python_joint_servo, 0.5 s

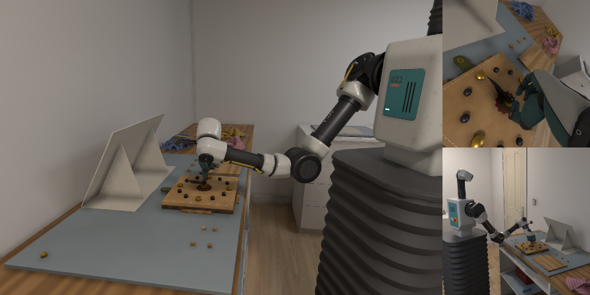R joints 30 0 79 -39 -108 82, 492 -338 78, -1 0 -100, -9 -100 0, 5, tips 17 33 105, 18 60 105, 7 44 65, -10 42 58, -22 42 52. Torso joints 391. Base. Camera 584 476 434, -18 -94 -28, -98 18 0
arm.servo_j([0.532, 0.005, 1.378, -0.678, -1.892, 1.436])
arm.gripper.move(0.005)
arm.move_thumb(0.017, 0.033, 0.105)
arm.move_index(0.018, 0.060, 0.105)
arm.move_middle(0.007, 0.044, 0.065)
arm.move_ring(-0.010, 0.042, 0.058)
arm.move_little(-0.022, 0.042, 0.052)
torso.move(0.391)
base.move(0.000, 0.000, 0.000)

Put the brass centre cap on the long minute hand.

arm.servo_j([0.535, 0.006, 1.387, -0.679, -1.901, 1.428])
arm.gripper.move(0.014)
arm.move_thumb(0.017, 0.027, 0.107)
arm.move_index(0.017, 0.067, 0.107)
arm.move_middle(0.007, 0.044, 0.073)
arm.move_ring(-0.010, 0.041, 0.065)
arm.move_little(-0.021, 0.039, 0.059)
